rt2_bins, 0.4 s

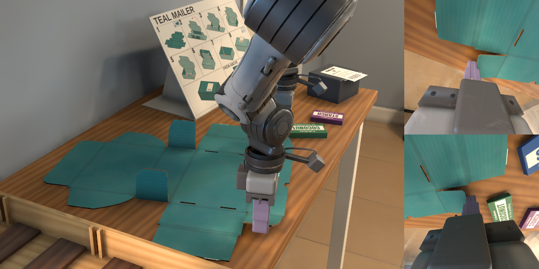R 251 -203 881, 0 -1 -100, -3 -100 1, 0. L 263 196 881, 0 1 -100, -4 -100 -1, 0. Base. Camera 220 1016 1457, 17 -89 -43, -98 -18 0

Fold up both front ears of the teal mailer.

0 129 157 157 128 128 128 241 127 99 157 128 128 128 252 128 128 128
